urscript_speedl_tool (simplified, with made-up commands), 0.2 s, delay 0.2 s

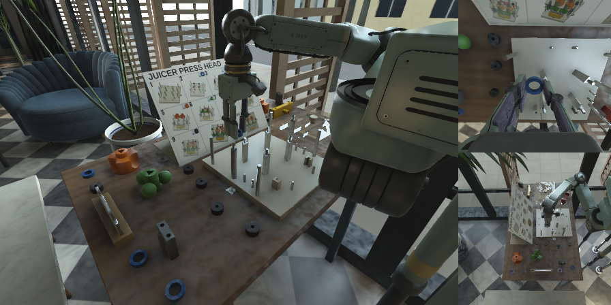R 18 281 557, 0 100 0, 75 0 66, 31. Base. Camera 422, -1 54 84, 100 1 0

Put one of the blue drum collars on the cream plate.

speedl(in_tool([-0.005, 0.019, 0.060, 0.00, 0.00, 0.00]), a=5)
rq_move(207)
set_base([0.000, 0.000, 0.00])
